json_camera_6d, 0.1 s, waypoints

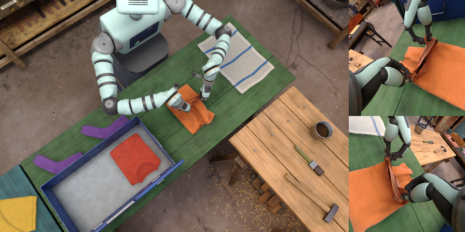R 43 -46 1440, -20 6 98, 88 45 16, 0, tips 13 39 104, 17 53 104, 3 51 105. L 145 -118 1466, -20 7 98, -14 -99 4, 0, tips 13 -42 103, 18 -54 105, 4 -45 103. Base. Camera 1470, 2 -31 -95
{"right": {"position": [0.043, -0.046, 1.440], "rotation": [0.427, -0.892, 0.147, 0.881, 0.447, 0.156], "gripper": 0.000, "thumb": [0.013, 0.039, 0.104], "index": [0.017, 0.053, 0.104], "middle": [0.003, 0.051, 0.105]}, "left": {"position": [0.145, -0.118, 1.466], "rotation": [-0.970, 0.128, -0.208, -0.138, -0.990, 0.038], "gripper": 0.000, "thumb": [0.013, -0.042, 0.103], "index": [0.018, -0.054, 0.105], "middle": [0.004, -0.045, 0.103]}, "base": [0.000, 0.000, 0.000]}

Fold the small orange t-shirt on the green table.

{"right": {"position": [0.058, -0.025, 1.445], "rotation": [0.425, -0.892, 0.156, 0.884, 0.446, 0.140], "gripper": 0.000, "thumb": [0.015, 0.059, 0.094], "index": [0.017, 0.042, 0.100], "middle": [0.004, 0.043, 0.102]}, "left": {"position": [0.161, -0.095, 1.470], "rotation": [-0.971, 0.129, -0.201, -0.142, -0.988, 0.053], "gripper": 0.000, "thumb": [0.015, -0.058, 0.094], "index": [0.017, -0.041, 0.101], "middle": [0.004, -0.043, 0.102]}, "base": [0.000, 0.000, 0.000]}
